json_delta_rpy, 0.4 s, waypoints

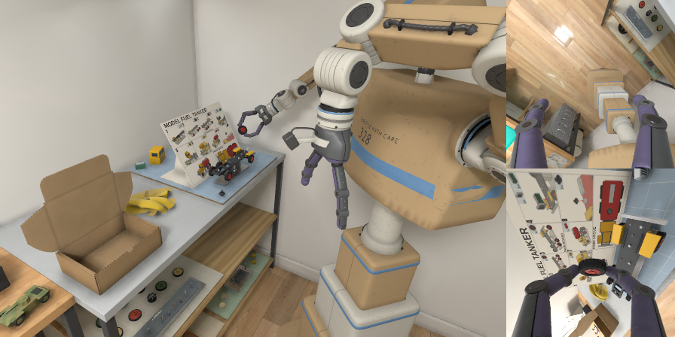R 303 -654 213, 72 -29 -63, -45 49 -75, 37, tips 0 -24 145, 0 29 146. L 364 187 378, 0 0 -100, 0 -100 0, 126, tips 0 75 146, 0 -74 147. Base. Camera 634 616 690, -26 -85 -46, -96 27 3

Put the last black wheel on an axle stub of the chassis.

{"right": {"position": {"x": 21.9, "y": 76.2, "z": -69.8}, "rotation": {"roll": -23.3, "pitch": 8.1, "yaw": 19.9}, "grip": 0.18, "thumb": {"thumb_x": 0.0, "thumb_y": 15.4, "thumb_z": -5.1}, "index": {"index_x": 0.0, "index_y": -24.5, "index_z": -7.5}}, "left": {"position": {"x": 0.0, "y": 0.1, "z": 0.0}}, "base": {"forward": 0.0, "left": -0.1, "turn_left": 0.0}}
